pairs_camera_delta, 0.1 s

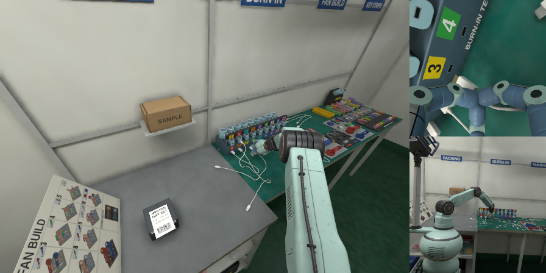R 320 87 1035, -23 23 94, 25 95 -18, 0, tips 0 -6 131, 7 4 133, -7 4 133. Base. Camera 731, 0 -81 -59

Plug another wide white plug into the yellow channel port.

position x=-9 y=+2 z=+19 rotation rx=+0.4 ry=+0.4 rz=+0.1 thumb thumb_x=+0 thumb_y=+5 thumb_z=-4 index index_x=-9 index_y=-5 index_z=-7 middle middle_x=+9 middle_y=-5 middle_z=-7 | base forward=+0 left=+0 turn_left=+0.0
